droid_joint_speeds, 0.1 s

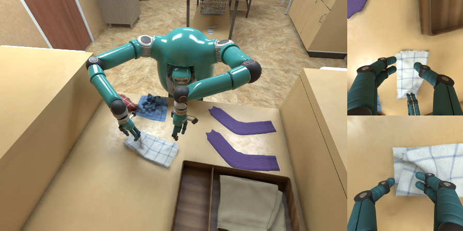R joints 95 62 -84 92 96 -75 -26, 522 -212 34, 1 5 -100, 25 97 5, 44, tips 0 -31 146, 12 30 146, -12 30 147. L joints 114 48 -89 93 -83 75 55, 530 63 134, 18 -4 -98, 95 -23 18, 36, tips 0 27 146, 12 -26 147, -12 -26 147. Torso joints 459. Base. Camera 1015 179 878, -62 -17 -77, -21 98 -5

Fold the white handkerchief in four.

[-0.05, -0.03, -0.02, -0.02, -0.04, 0.05, 0.01, 0.64, 0.000, 0.000, 0.000, 0.000, 0.000, 0.000, 0.000, 0.000, 0.000, 0.00, 0.00, 0.00, 0.00, 0.00, 0.00, 0.00, 0.71, 0.000, 0.000, 0.000, 0.000, 0.000, 0.000, 0.000, 0.000, 0.000, 0.000, 0.000, 0.000, 0.00]
